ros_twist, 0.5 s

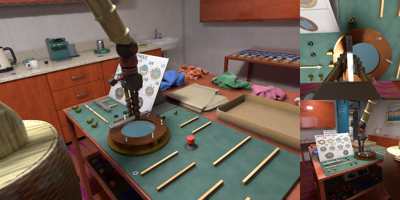R 506 87 93, 1 1 -100, 1 -100 -1, 20. Base. Camera 109 -586 487, 53 75 -40, 79 -61 -8

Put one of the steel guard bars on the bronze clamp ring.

twist: {linear: {x: -0.001, y: 0.001, z: -0.026}, angular: {x: 0.01, y: 0.00, z: 0.00}}
gripper: {position: 0.000}
cmd_vel: {linear: {x: 0.000, y: 0.000}, angular: {z: 0.000}}
